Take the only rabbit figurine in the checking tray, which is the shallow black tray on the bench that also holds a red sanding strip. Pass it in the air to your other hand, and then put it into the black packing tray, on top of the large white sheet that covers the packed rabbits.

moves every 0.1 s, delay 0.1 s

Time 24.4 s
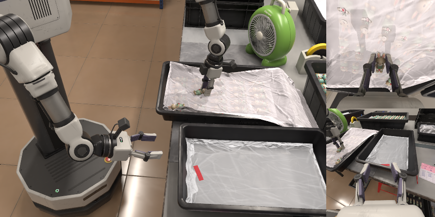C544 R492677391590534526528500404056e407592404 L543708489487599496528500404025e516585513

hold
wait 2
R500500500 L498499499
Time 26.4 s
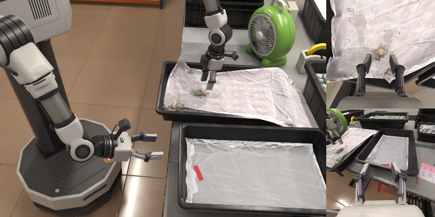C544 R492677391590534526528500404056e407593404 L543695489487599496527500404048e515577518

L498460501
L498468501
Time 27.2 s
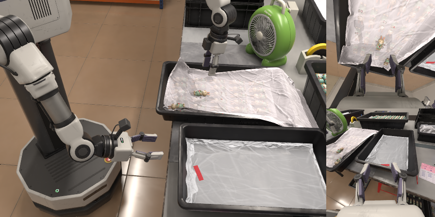C544 R492677391590534526528500404056e407593404 L543679489487599496528500404048e512565528

hold
hold
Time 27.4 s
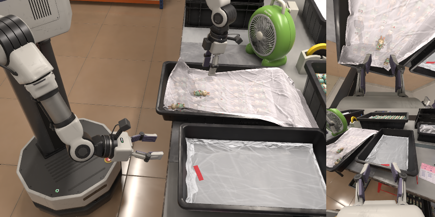C544 R492677391590534526528500404056e407593404 L543679489487599496528500404048e512565528

hold
hold
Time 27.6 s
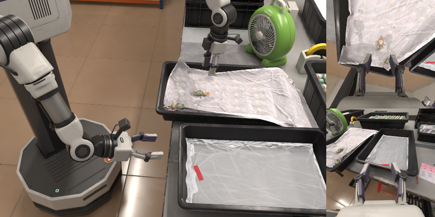C544 R492677391590534526528500404056e407593404 L543679489487599496528500404048e512565528

hold
hold
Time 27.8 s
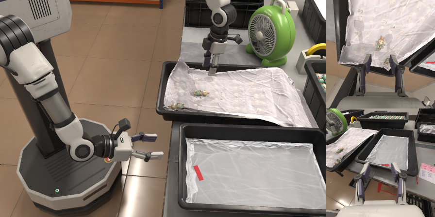C544 R492677391590534526528500404056e407593404 L543679489487599496528500404048e512565528

done
